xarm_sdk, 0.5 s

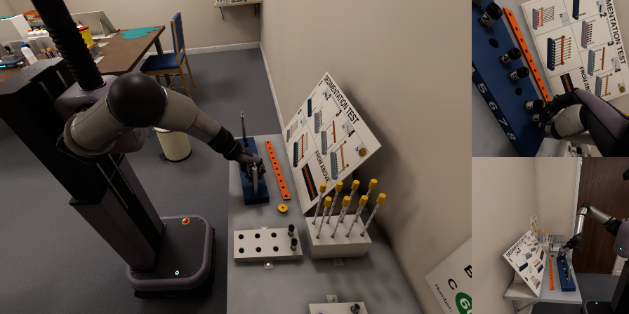R 479 -103 865, 5 -27 -96, 98 18 0, 9, tips 12 29 104, 20 51 105, 5 49 105, -8 36 47. Base. Camera 470 -620 1437, -6 74 -67, 100 -1 -9
arm.set_servo_cartesian([478.7, -102.8, 864.7, 180.0, 16.1, 100.1])
arm.set_gripper_position(93)
arm.move_thumb(11.5, 28.5, 104.2)
arm.move_index(20.0, 50.6, 105.3)
arm.move_middle(5.1, 49.3, 104.9)
arm.move_ring(-8.5, 36.5, 46.8)
base.move(0.0, 0.0, 0.0)

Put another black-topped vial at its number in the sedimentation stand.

arm.set_servo_cartesian([478.6, -102.9, 864.2, 180.0, 16.1, 100.2])
arm.set_gripper_position(199)
arm.move_thumb(11.3, 24.1, 104.3)
arm.move_index(19.8, 55.7, 105.4)
arm.move_middle(5.1, 54.2, 104.8)
arm.move_ring(-8.5, 36.0, 47.7)
base.move(-0.1, -0.1, 0.0)
